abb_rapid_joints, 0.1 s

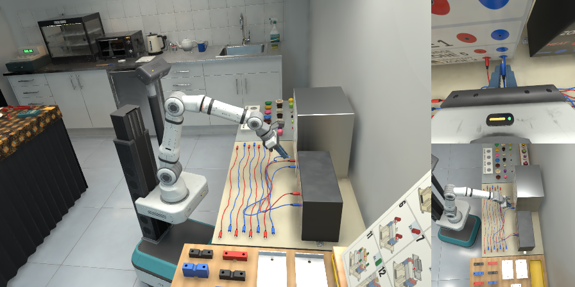R joints -15 10 99 2 35 -4, 635 163 109, 55 17 -82, 31 -95 1, 11. Torso joints 226. Base. Camera 998 -1059 909, -45 75 -49, 88 46 -11
MoveAbsJ [-15.4,10.5,99.4,1.9,35.4,-3.7], vmax, fine, tool0;
g_MoveTo 10.6;
Set_torso [225.6];
Set_base [0.0,0.0,0.0];

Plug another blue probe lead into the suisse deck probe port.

MoveAbsJ [-15.4,11.9,97.1,1.8,36.8,-3.0], vmax, fine, tool0;
g_MoveTo 0.2;
